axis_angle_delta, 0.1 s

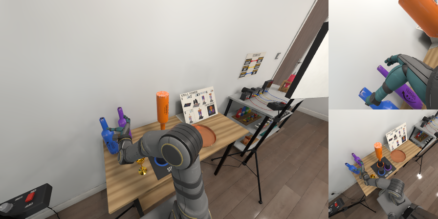R 555 135 304, 85 51 10, 51 -86 5, 81, tips 13 -16 100, 17 95 101, 3 96 102. Base. Camera 18 118 705, 73 -39 -56, -47 -88 0

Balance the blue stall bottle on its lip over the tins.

position: 0.2 2.5 -7.0; rotation: 0.01 0.64 -0.77 5.2; thumb: 0.0 0.0 0.0; index: 0.0 0.1 0.0; middle: 0.0 -0.1 0.1
